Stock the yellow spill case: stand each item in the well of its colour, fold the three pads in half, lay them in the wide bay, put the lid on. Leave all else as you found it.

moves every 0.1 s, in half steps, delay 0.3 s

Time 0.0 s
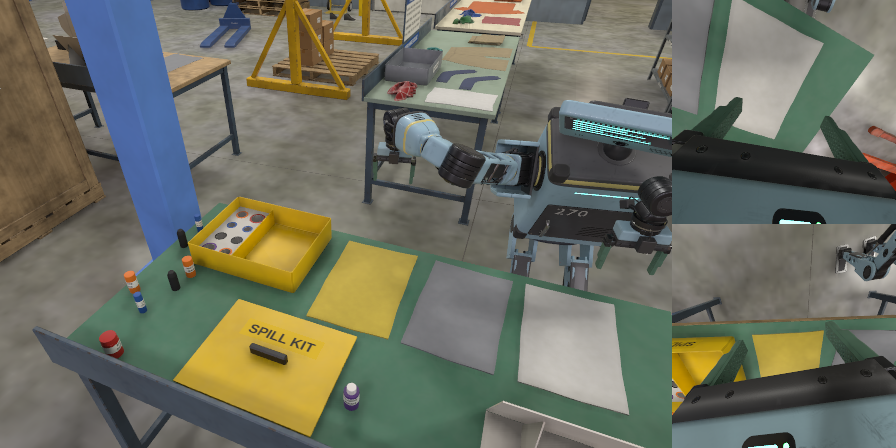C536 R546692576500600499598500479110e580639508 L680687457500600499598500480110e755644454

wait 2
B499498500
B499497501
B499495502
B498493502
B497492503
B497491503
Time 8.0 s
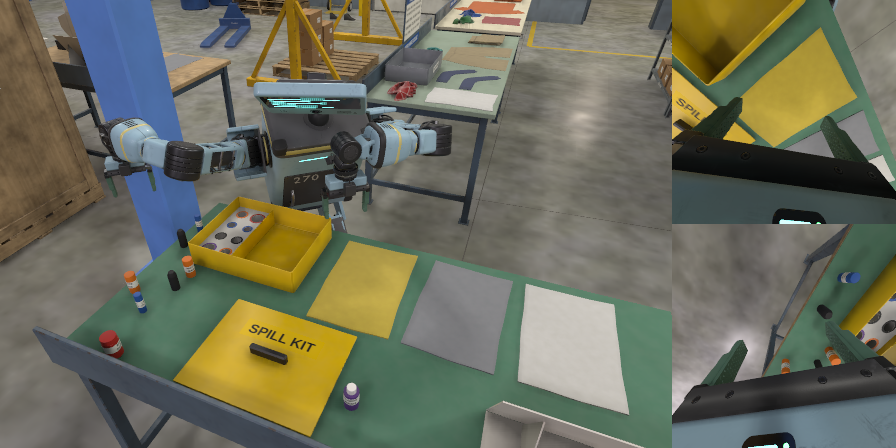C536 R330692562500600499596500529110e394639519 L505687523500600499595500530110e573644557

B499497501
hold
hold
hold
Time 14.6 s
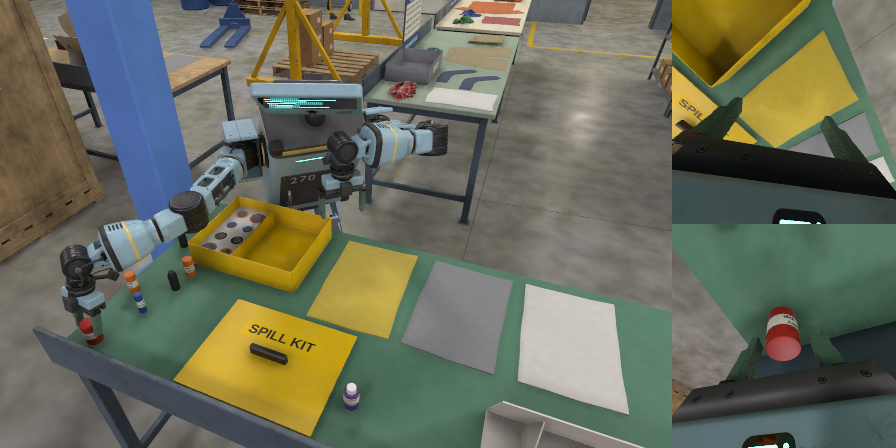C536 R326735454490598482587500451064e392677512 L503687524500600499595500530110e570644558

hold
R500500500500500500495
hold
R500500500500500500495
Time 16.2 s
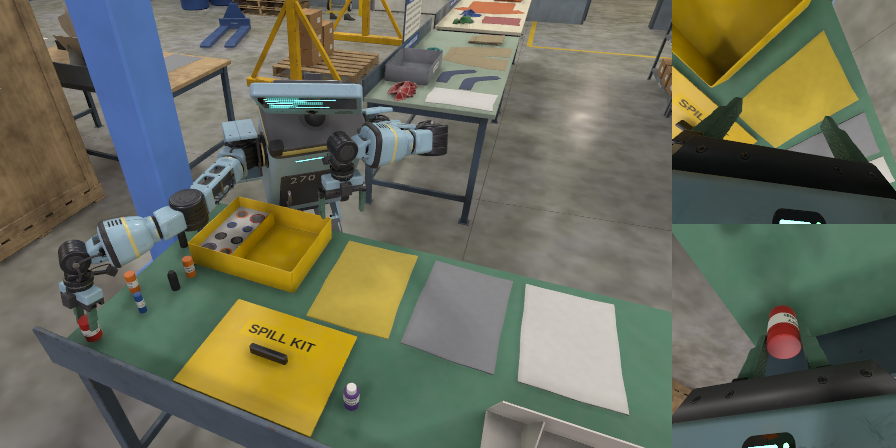C536 R326729454490598482587500451043e393674512 L503687524500600499595500530110e570644558

R545448553
R549450558
R548454560
R542462551
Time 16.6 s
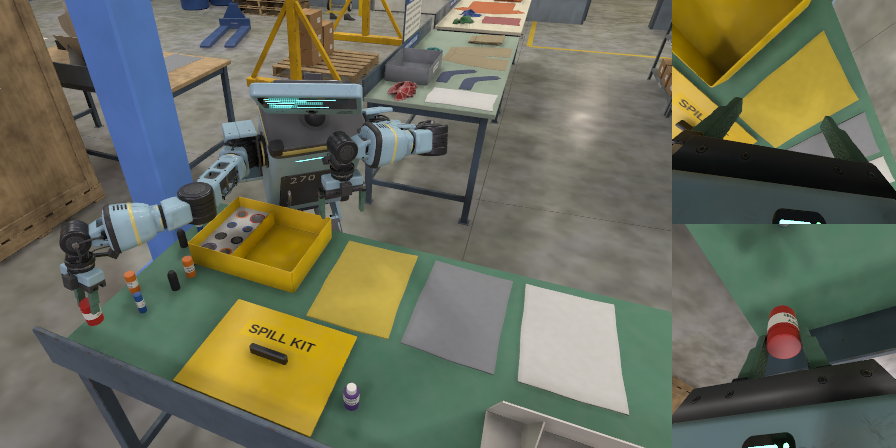C536 R331717460490598481587500452043e402667510 L503687524500600499595500530110e570644558

R532468540
R522478530
R515486518
R506494509
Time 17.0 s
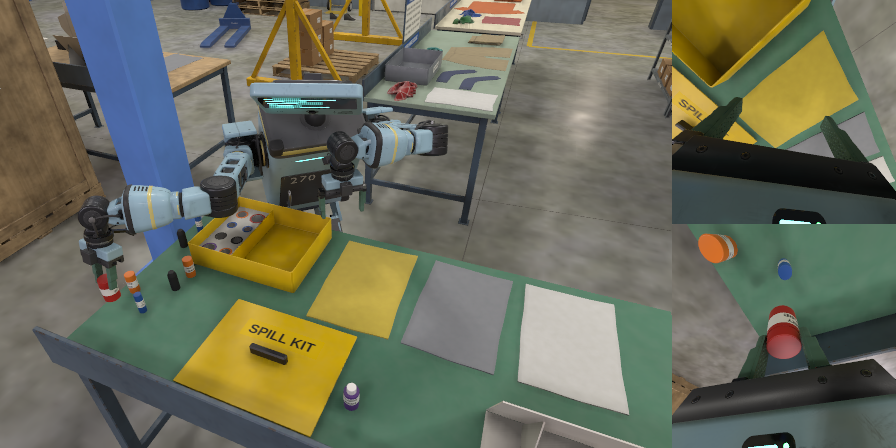C536 R340707472489598481587500451043e418661509 L503687524500600499595500530110e570644558

R502498504
hold
hold
hold
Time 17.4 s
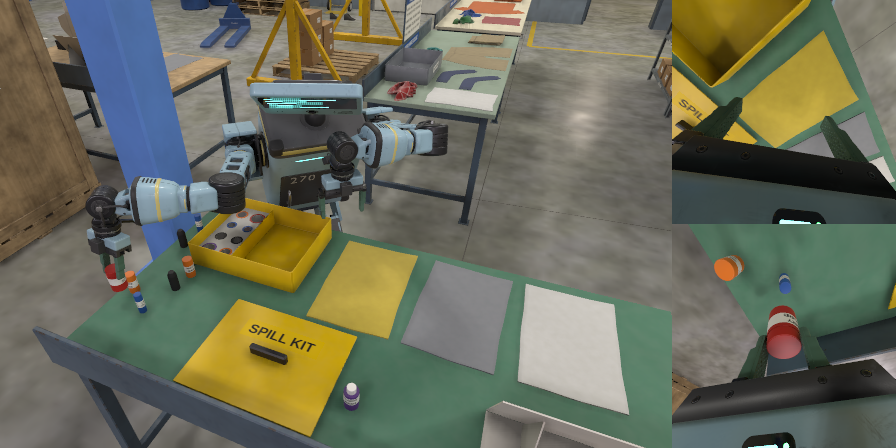C536 R344704476490598482587500452043e422659509 L503687524500600499595500530110e570644558

B502502500
B505506500
B509511500
B513516499
B516520499
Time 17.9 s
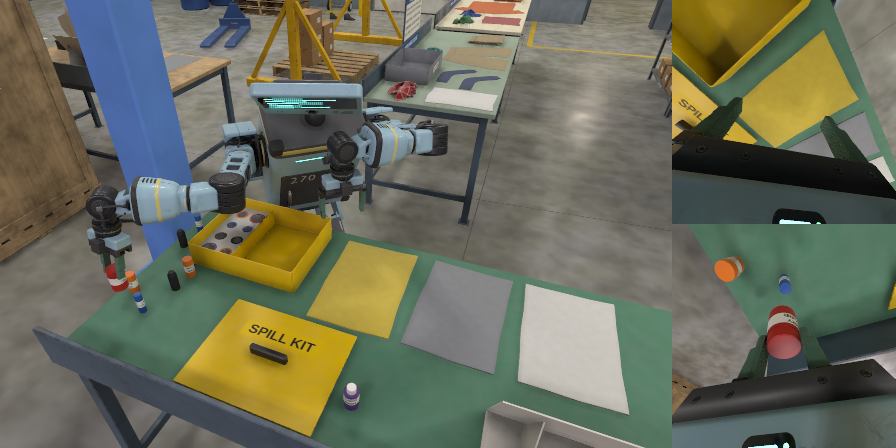C536 R344704477490598482587500451043e423659509 L503687524500600499595500530110e571644558

B519524499
B522527500
B524530499
B526533499
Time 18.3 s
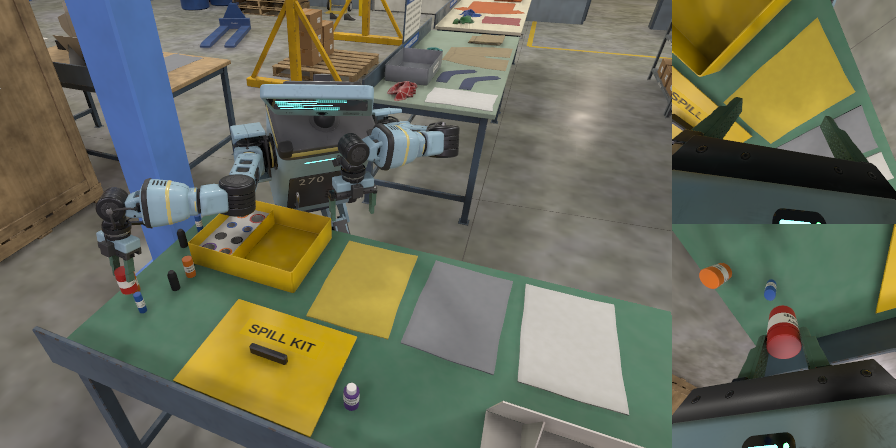C536 R353704473490598482587500451043e430659506 L512687520500600499595500530110e578644555

B528535499
B529536499
B530537499
B530537499
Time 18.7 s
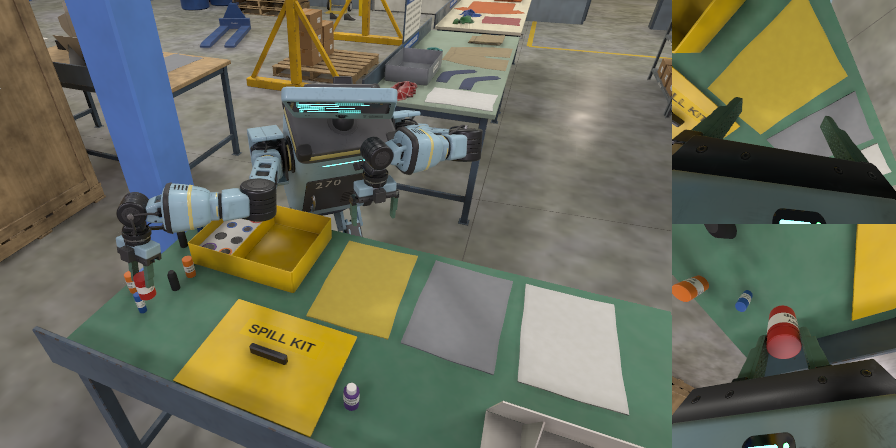C536 R369704467490598482587500451043e445659500 L528687513500600499595500530110e593644548

B530537499
B530537499
B529536499
B527533499
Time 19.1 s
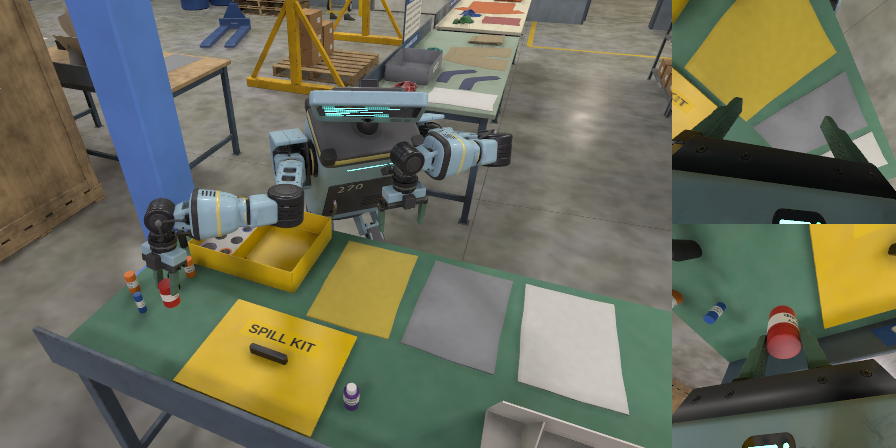C536 R388704460489598482587500451043e464659493 L547687506500600499595500530110e612644540

B525531499
B523529499
B521526499
B518522499
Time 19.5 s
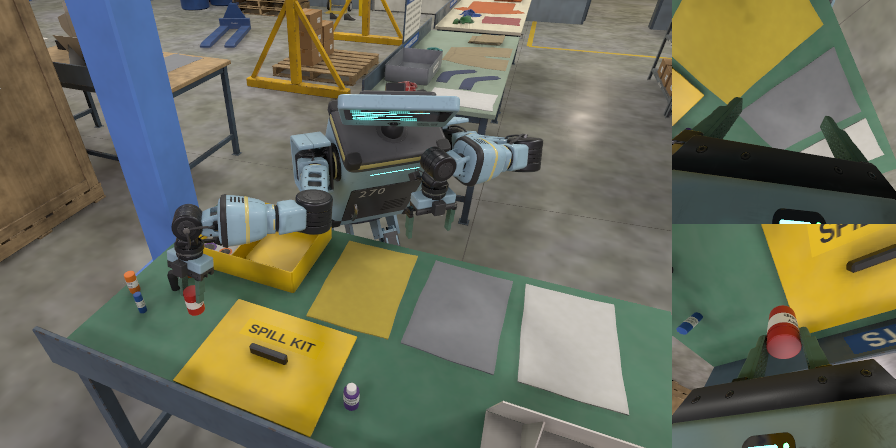C536 R406704453489598482587500451043e482659486 L565687498500600499596500529110e630644533

B515517499
B511513500
B507509500
B503505500
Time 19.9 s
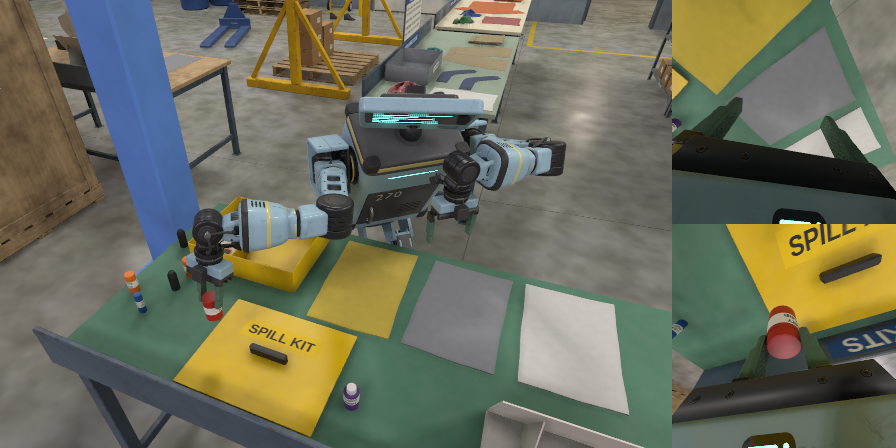C536 R418704448489598482587500450043e496659480 L578688493500600499596500529110e644644527

hold
hold
hold
hold
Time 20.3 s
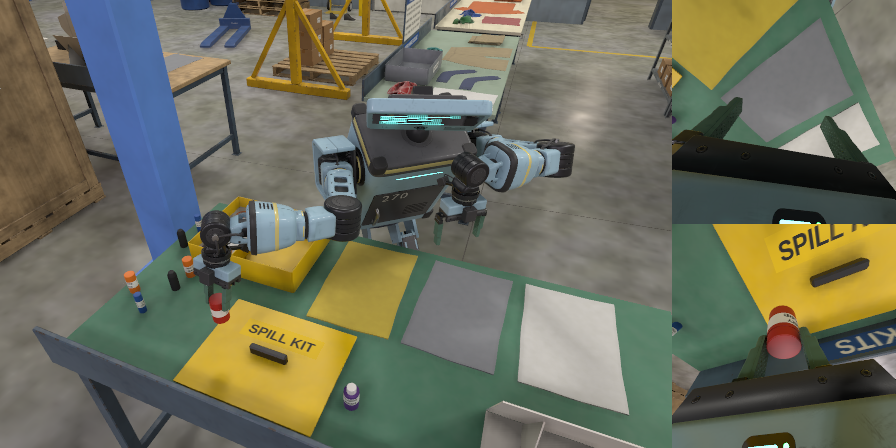C536 R422704446489598482587500450043e501659478 L581688491500600499596500529110e649644525

hold
hold
hold
R500500512
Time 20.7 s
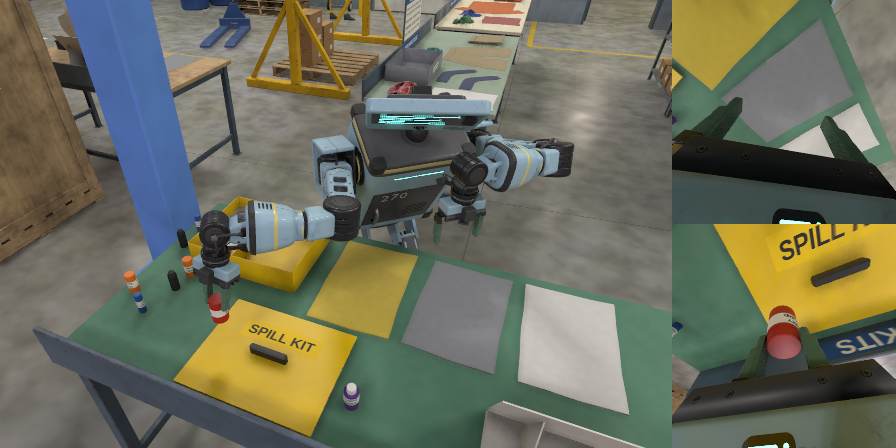C536 R422704447489598482587500450043e500659478 L581687491500600499596500529110e649644525

R501500526
R502498543500498500500
R501498559
R503498577
R503500591500498500500
